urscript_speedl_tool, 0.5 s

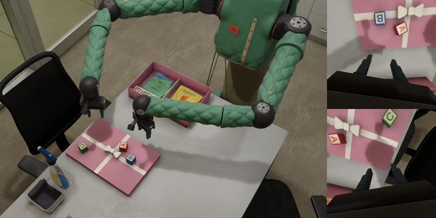R -321 1418 1064, 1 100 0, -100 1 5, 53. L -79 1418 964, 0 100 1, -62 0 78, 53. Base. Camera 2324, 1 79 61, 100 -1 0

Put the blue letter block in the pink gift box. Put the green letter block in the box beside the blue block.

speedl(in_tool([0.120, 0.049, 0.025, 0.00, 0.01, -0.67]), a=5) # right
rq_move(131) # right
speedl(in_tool([0.099, -0.024, 0.026, 0.00, 0.00, -0.33]), a=5) # left
rq_move(132) # left
set_base([0.000, 0.000, 0.000])
